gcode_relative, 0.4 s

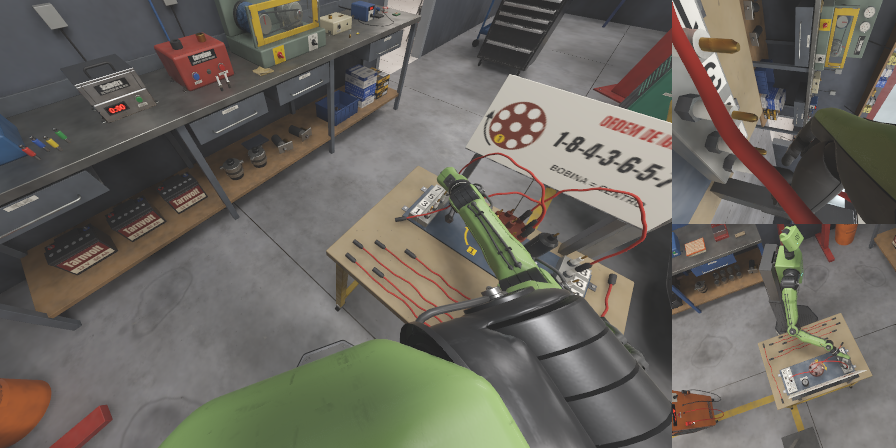R 536 -615 108, 25 -82 -52, 96 27 3, 12, tips 14 33 122, 14 76 126, 7 44 67, -10 42 59. Base. Head -18 56. Camera 118 -22 698, 53 -17 -83, -31 -95 0

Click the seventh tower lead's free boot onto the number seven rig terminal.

G91 G1 X4.5 Y1.3 Z12.0 A0.1 B0.0 C-1.0 S17.9
M100 (thumb) -0.7 -0.6 1.0
M100 (index) 0.1 -2.2 -0.4
M100 (middle) 0.0 -0.1 3.8
M100 (ring) 0.1 -0.7 3.4
